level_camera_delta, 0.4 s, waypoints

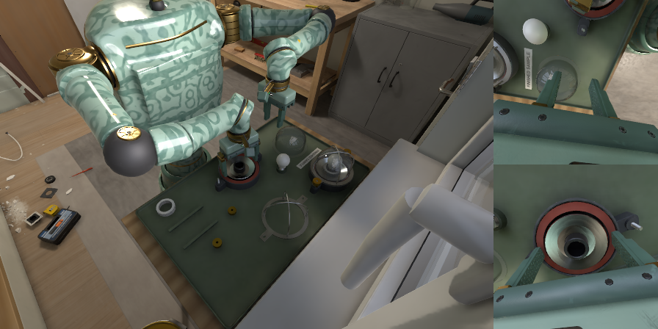R -20 592 524, 1 100 -1, -83 0 -56, 108. L 89 502 640, 0 100 0, -70 0 71, 45. Base. Camera 649, 0 75 66, 100 0 0

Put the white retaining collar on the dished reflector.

R460462476504426501500 L499500501 B500499500
